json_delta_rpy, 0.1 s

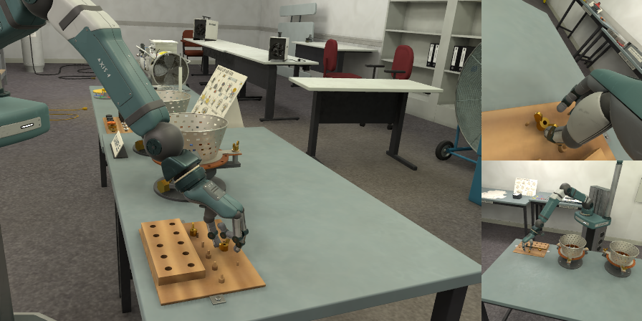R 733 80 24, 7 9 -99, 100 -3 7, 17, tips 15 25 124, 15 69 125, 6 44 74. Base. Camera 1071 -599 459, -40 86 -32, 90 44 5

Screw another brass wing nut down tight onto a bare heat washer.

{"arm": {"position": {"x": -1.0, "y": -0.2, "z": -0.5}, "grip": 0.12, "thumb": {"thumb_x": 0.1, "thumb_y": 1.2, "thumb_z": 0.0}, "index": {"index_x": 0.6, "index_y": -1.6, "index_z": 0.1}}}
